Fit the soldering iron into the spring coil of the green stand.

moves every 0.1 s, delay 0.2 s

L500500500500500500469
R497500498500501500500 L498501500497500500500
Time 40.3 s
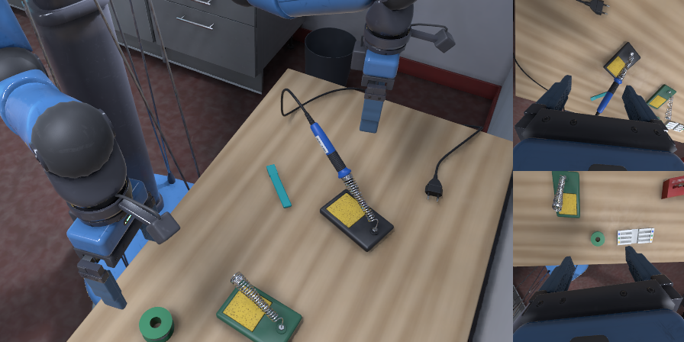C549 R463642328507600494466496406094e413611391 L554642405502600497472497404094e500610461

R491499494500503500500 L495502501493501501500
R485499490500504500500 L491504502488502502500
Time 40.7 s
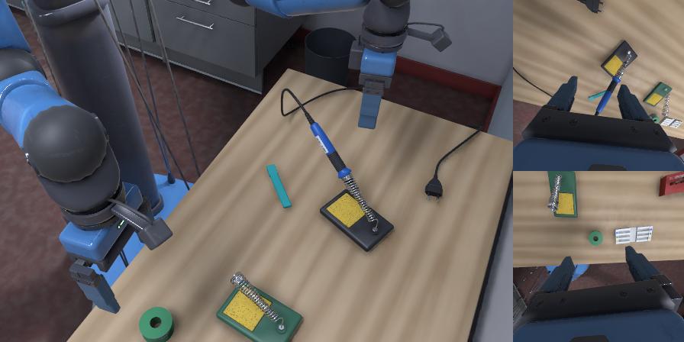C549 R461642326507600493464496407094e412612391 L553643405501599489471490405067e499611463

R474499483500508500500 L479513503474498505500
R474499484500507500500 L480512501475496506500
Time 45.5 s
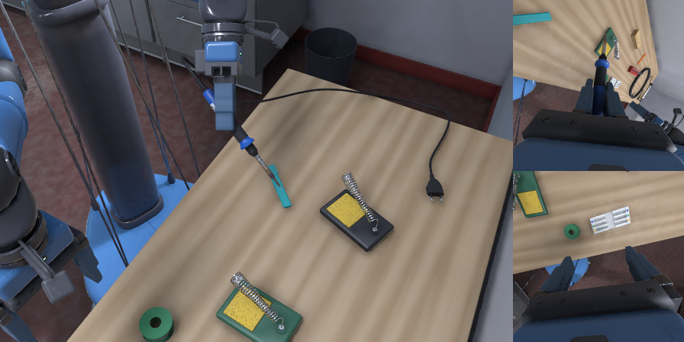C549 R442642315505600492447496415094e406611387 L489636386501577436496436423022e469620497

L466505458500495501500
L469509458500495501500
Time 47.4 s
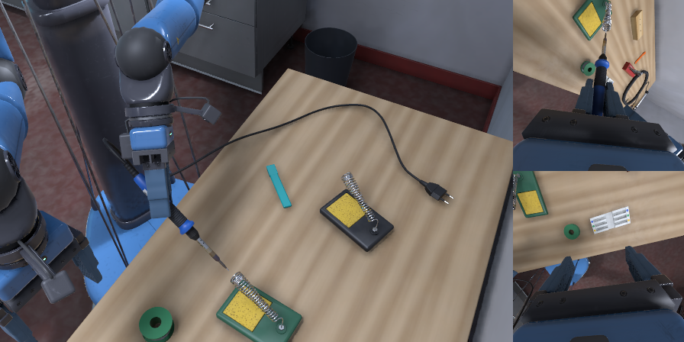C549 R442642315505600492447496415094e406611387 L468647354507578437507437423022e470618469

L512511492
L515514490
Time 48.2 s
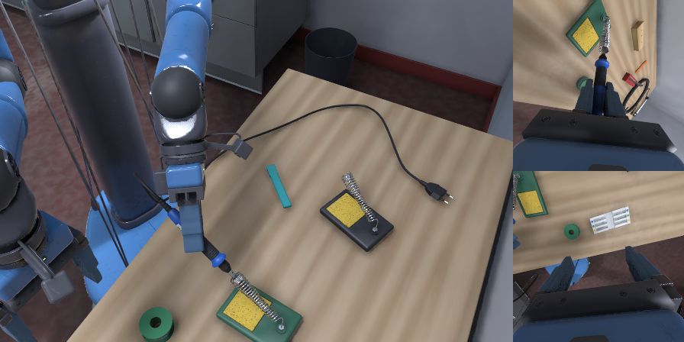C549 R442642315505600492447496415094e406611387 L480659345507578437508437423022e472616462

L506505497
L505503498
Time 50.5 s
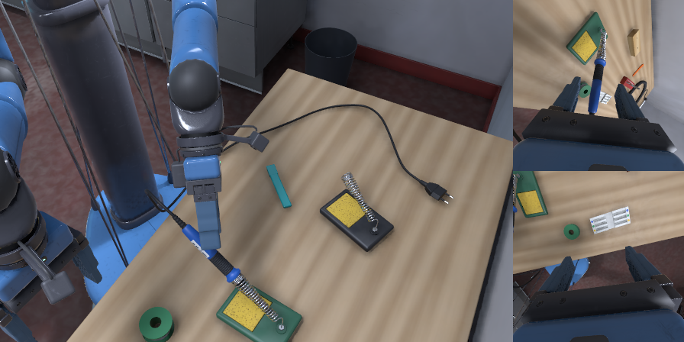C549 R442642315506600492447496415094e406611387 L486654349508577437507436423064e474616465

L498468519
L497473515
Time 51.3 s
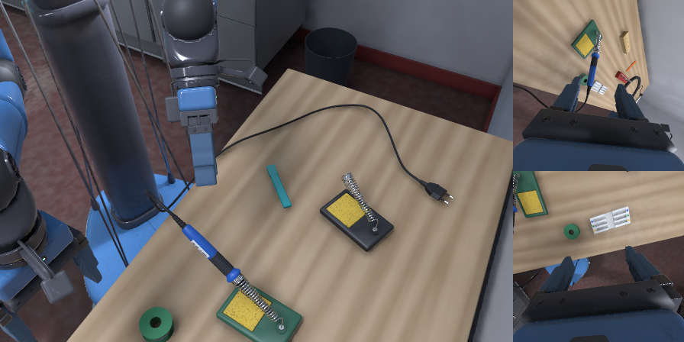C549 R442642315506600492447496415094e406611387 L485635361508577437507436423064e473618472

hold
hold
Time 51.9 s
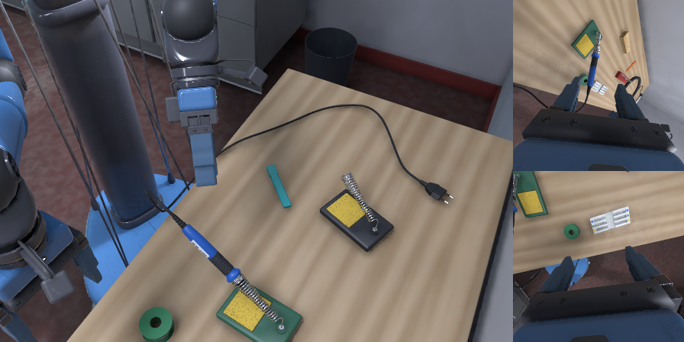C549 R442642315506600492447496415094e406611387 L485635361508577437507436423064e473618472

done
